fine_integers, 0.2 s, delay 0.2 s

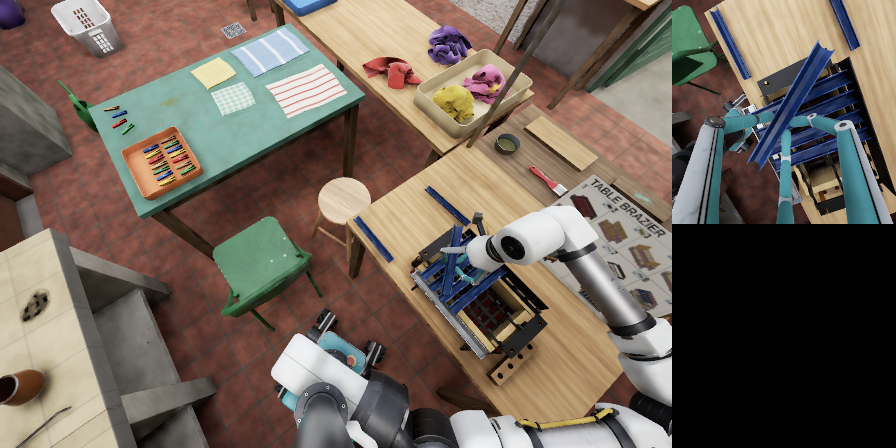R 463 -137 208, 8 12 -99, 23 -97 -10, 23, tips 0 -24 199, 10 10 197, -11 10 197. Base. Camera 102 24 973, 34 22 -91, 53 -85 -1
46286,-13719,20763,-30082,-3423,-1341,2254,0,-2361,19921,1008,1025,19693,-1097,1027,19710,0,0,0

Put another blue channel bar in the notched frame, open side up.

42979,-24536,19454,-30387,3938,-2371,750,0,-992,19551,527,149,19408,-583,127,19425,9,0,0
